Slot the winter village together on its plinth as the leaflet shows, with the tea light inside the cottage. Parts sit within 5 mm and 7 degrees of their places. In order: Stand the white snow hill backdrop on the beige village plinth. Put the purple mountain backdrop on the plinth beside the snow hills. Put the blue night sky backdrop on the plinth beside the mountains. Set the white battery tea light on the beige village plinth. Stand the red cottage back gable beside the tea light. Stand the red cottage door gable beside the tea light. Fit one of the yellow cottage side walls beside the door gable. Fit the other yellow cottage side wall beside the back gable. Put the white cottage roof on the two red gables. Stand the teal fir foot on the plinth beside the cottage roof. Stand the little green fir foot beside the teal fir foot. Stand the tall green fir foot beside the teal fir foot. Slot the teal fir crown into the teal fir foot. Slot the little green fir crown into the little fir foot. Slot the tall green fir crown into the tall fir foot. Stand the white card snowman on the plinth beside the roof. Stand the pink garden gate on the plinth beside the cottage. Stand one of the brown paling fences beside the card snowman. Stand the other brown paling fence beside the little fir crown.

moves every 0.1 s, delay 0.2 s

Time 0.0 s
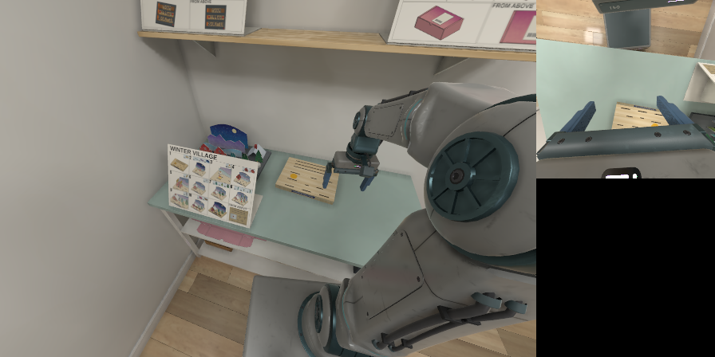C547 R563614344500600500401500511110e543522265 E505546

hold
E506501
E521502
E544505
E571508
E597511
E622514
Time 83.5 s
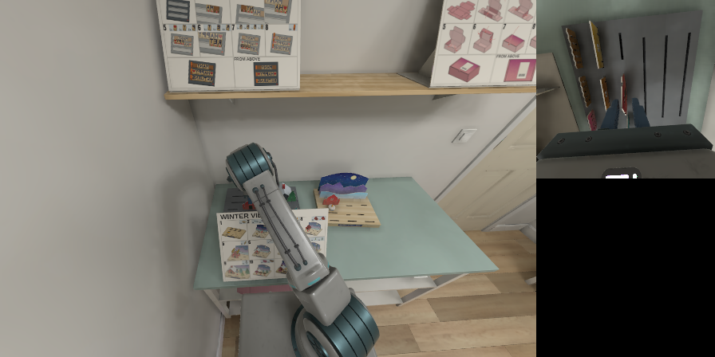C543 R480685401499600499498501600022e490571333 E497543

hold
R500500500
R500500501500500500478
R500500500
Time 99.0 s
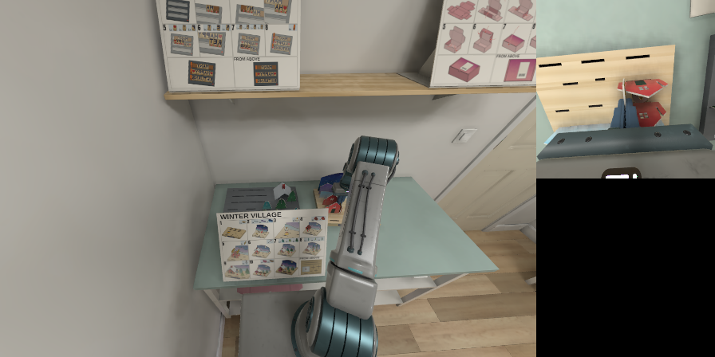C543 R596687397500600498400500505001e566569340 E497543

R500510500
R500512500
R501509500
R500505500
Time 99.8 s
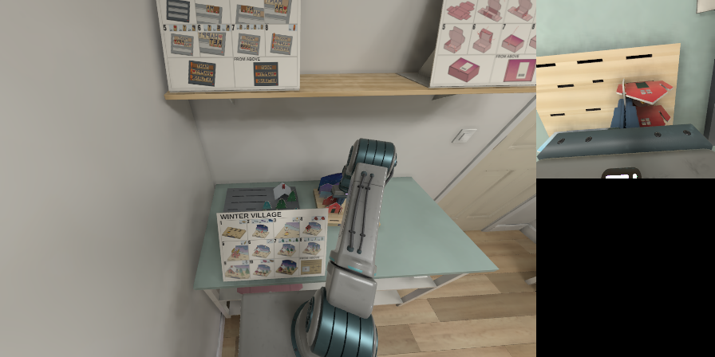C543 R596691397500600499400500505001e567571341 E497543

hold
hold
hold
hold
R500489500
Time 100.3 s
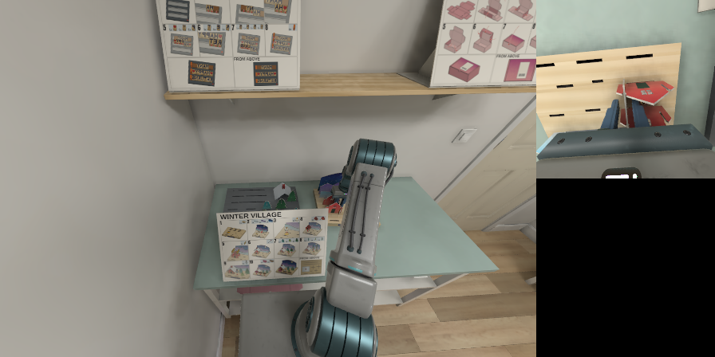C543 R596692397500600499400500505022e567572341 E497543

R500476500
R499460499
R497452499
R488448499
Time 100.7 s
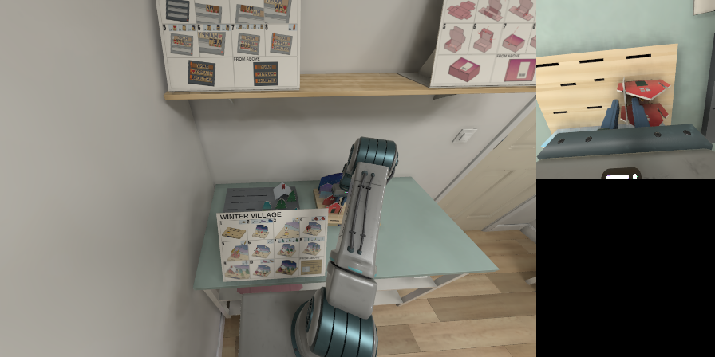C543 R596686397500600499400500505022e566566338 E497543

R477453498499502500500
R463467497499510500500
R452483497500518500500
R445498496500521500500
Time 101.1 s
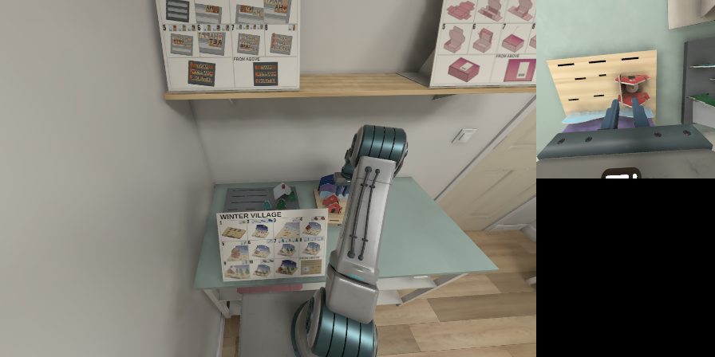C543 R589666397500600498400500507022e558554332 E497543

R444505496500519500500
R444509496499518500500
R444508496500517501500
R443508496500517501500
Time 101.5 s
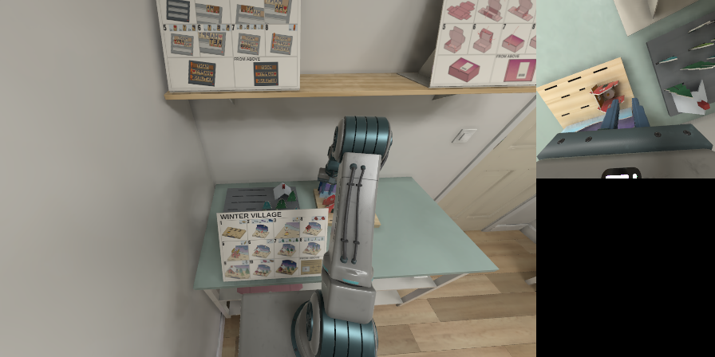C543 R567665395500600499406501535022e544551331 E497543

R444508495500517500500
R444509495500517500500
R444509495500517500500
R444509496500517500500
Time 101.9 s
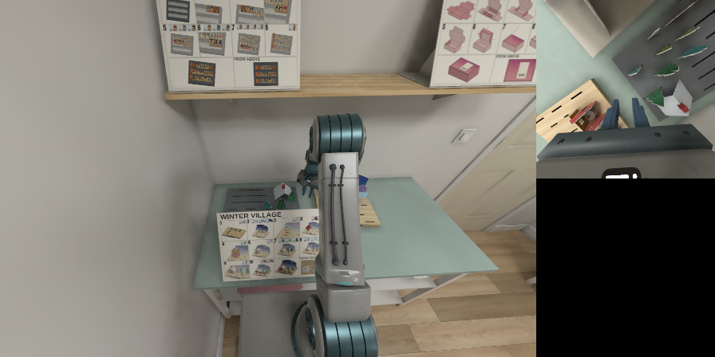C543 R544668394500600499418500557022e531550330 E497543

R444509496500517500500
R444508496500517501500
R444508496500517501500
R445508496500517500500
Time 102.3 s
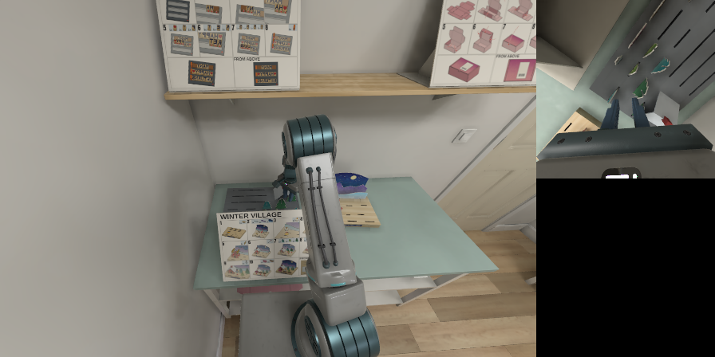C543 R521672392500600499434501575022e517552330 E497543

R444509495500517500500
R444508495500517500500
R445508495500517500500
R444508496500517500500
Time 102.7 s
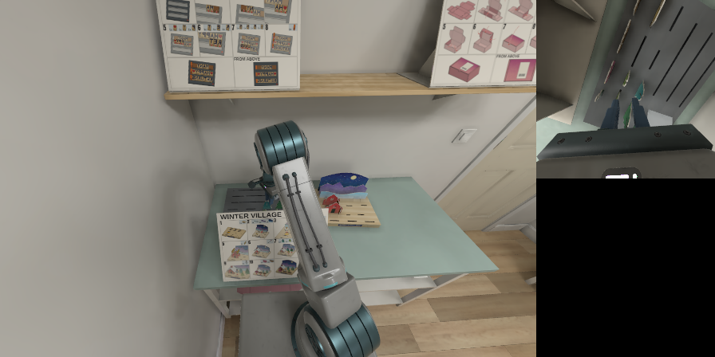C543 R498675391499600499454500589022e502556328 E497543

R444509496500517500500
R444509496500517500500
R446509496500517500500
R450513496501515500500
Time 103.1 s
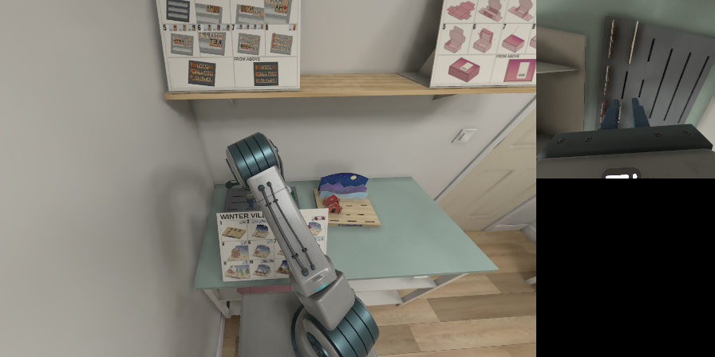C543 R475679390499600499477501597022e488563325 E497543

R458518496501513500500
R474521498500508500500
R490520500
R499513500
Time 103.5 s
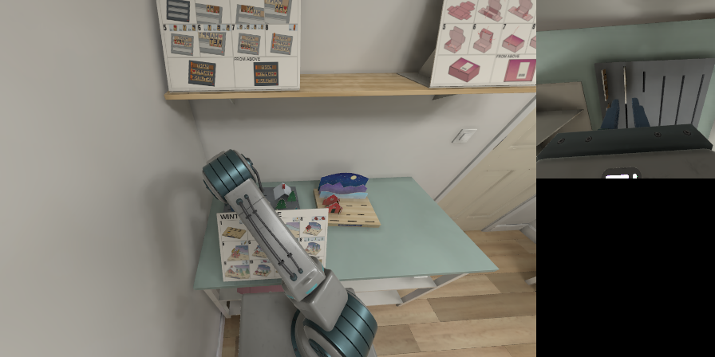C543 R456685388500600500497500600022e477572323 E497543

R501505500
hold
hold
hold
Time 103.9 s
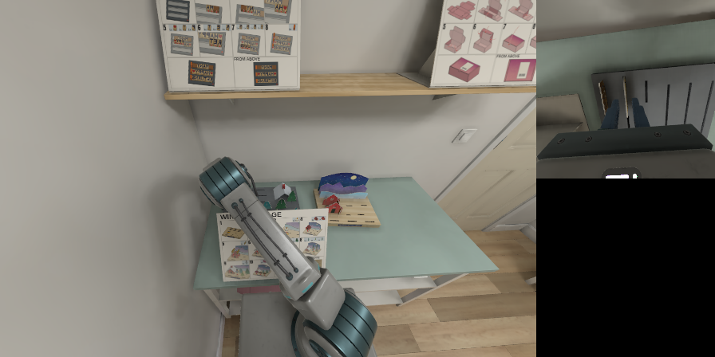C543 R455690388500600499498501600022e477574324 E497543

R500509500
R500517500
R500520500
R500516500
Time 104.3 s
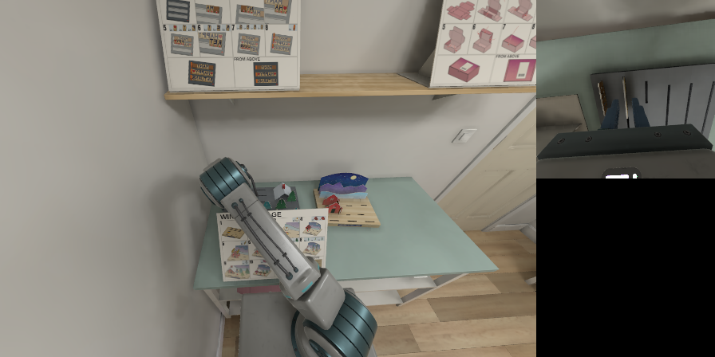C543 R455693389500600499498501600022e476577325 E497543

R500509500
hold
hold
hold
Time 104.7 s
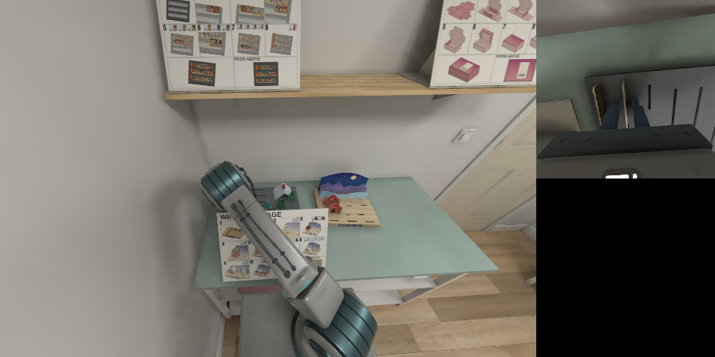C543 R455697389500600500498500600022e476579326 E497543

R500500499500500500478
hold
hold
hold
hold
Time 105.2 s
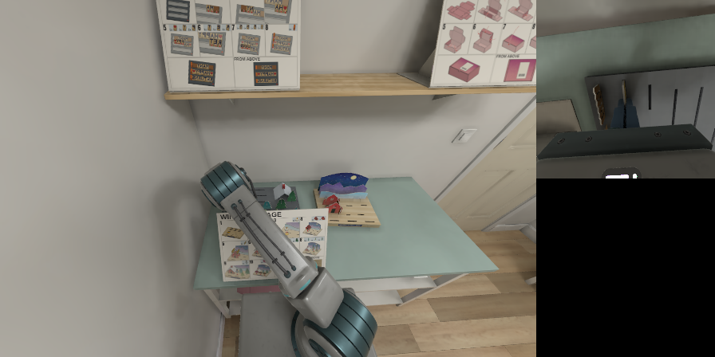C543 R455697388500600500498500600001e476579326 E497543

hold
R500489500
R502477500
R508463501
R518458502500498500500
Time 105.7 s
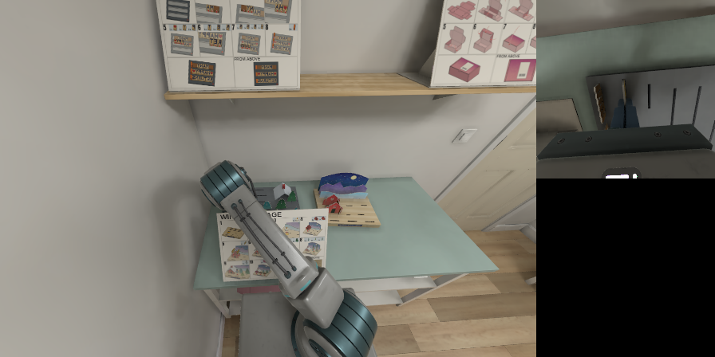C543 R455693388500600499498501600001e476576325 E497543

R533464503500490500500
R545475504500482500500
R552482505500480500500
R554484506500481500500
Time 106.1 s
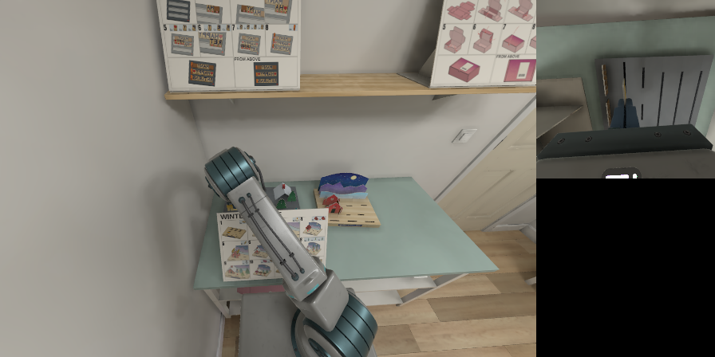C543 R467679389500600500485500599001e485564323 E497543

R554485505500481500500
R554485505500481500500
R554486504500481499500
R555487505500482499500
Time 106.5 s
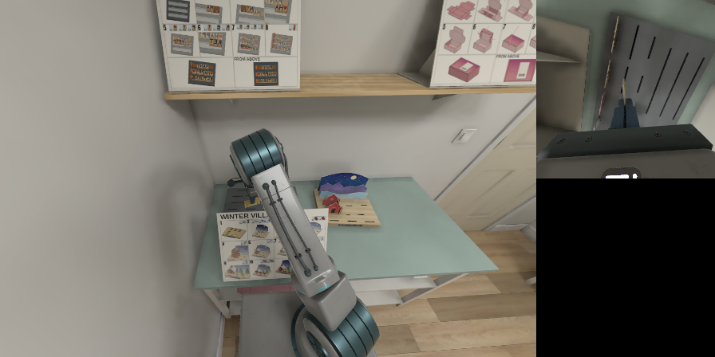C543 R489673391499600500459500591001e499555325 E497543

R555489505500482500500
R556490506500481500500
R556492505499481500500
R555493505499481499500
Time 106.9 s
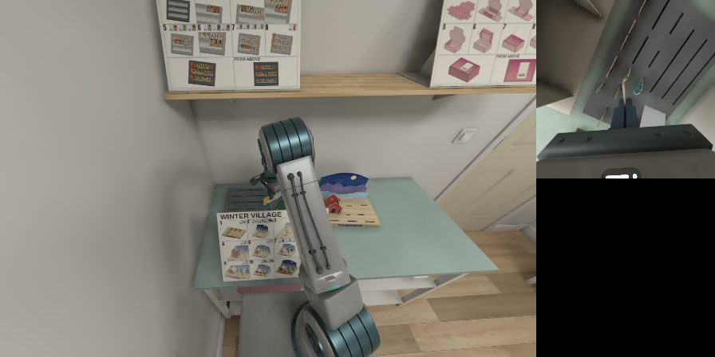C543 R512668393500600500436500577001e513550327 E497543

R556496505500481499500
R556497505500481500500e530499505
R556498505500481500500
R555499505500481500500
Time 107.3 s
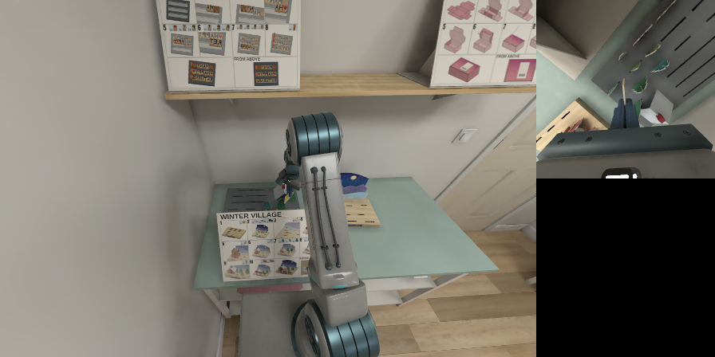C543 R535666395500600500418500557001e527549329 E497543

R556501505500481500500
R557502505500481500500
R556502505500481500500
R555503505500481500500
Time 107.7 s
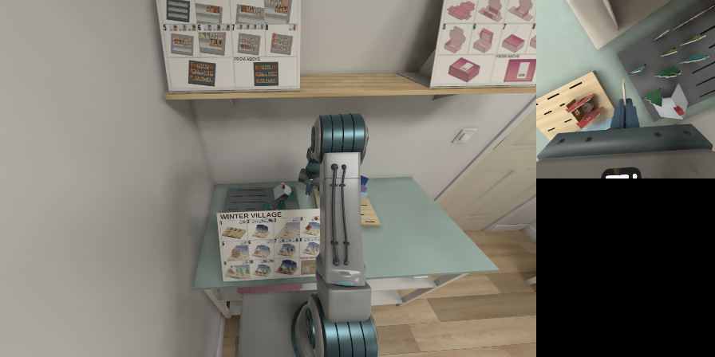C543 R557666396500600499405500533001e541550331 E497543

R550507504500483500500
R542513504500486500500
R525518503500491500500
R510519501
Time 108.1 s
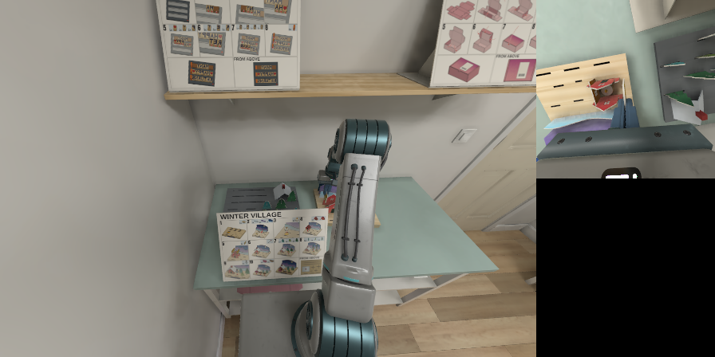C543 R578669398500600499400500509001e554555334 E497543

R501513500
hold
hold
hold
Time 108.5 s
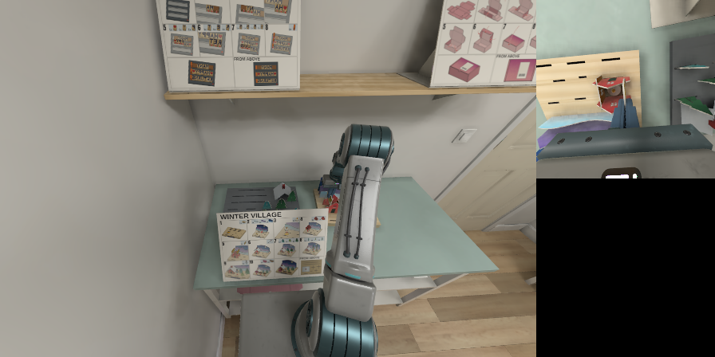C543 R581674398500600499400500505001e556559336 E497543

R499500500
hold
hold
hold
R500503500
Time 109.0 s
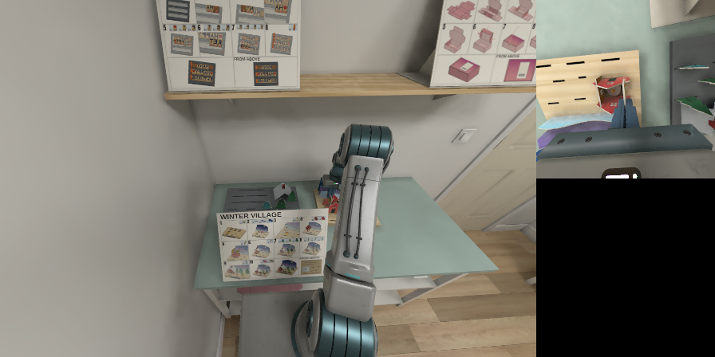C543 R580674398500600499400500506001e556558336 E497543

R500506500
R499507500
R500507500
R500508500
R500509500
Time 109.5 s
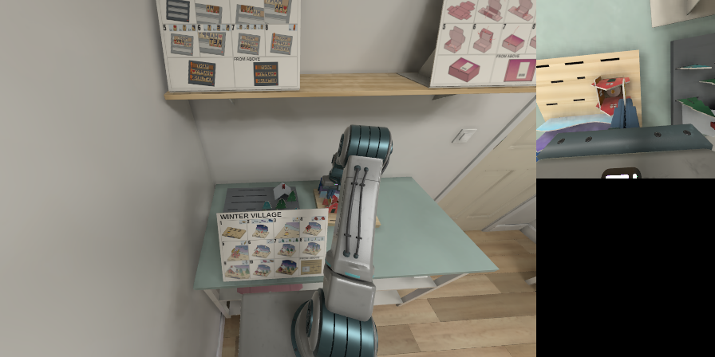C543 R580677398500600499400500506001e556560337 E497543

R500510500
R500512500
R500512500
R500510500
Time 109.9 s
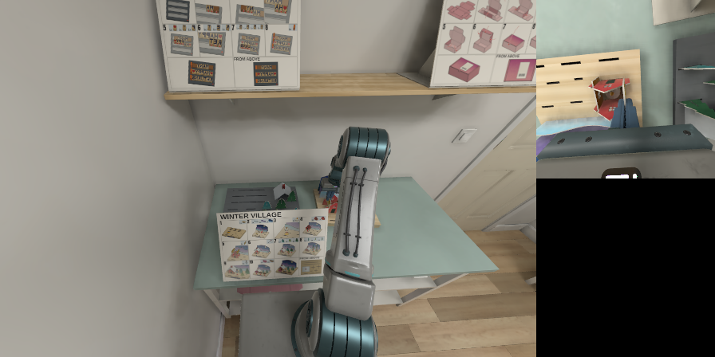C543 R580680398500600499400500506001e557562339 E497543

R500509500
R500509499
R500509500
R500507500
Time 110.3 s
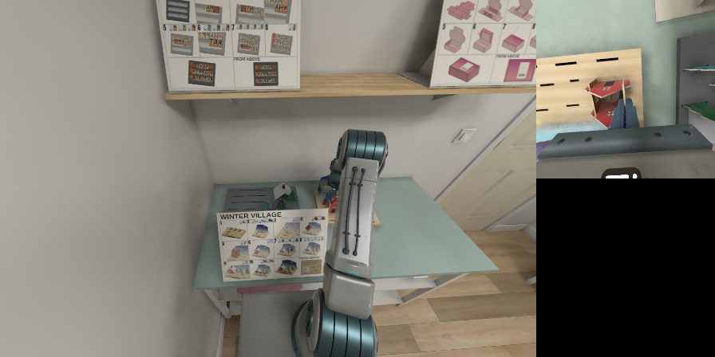C543 R580685398500600499400500506001e557564340 E497543

R500504500
hold
hold
hold
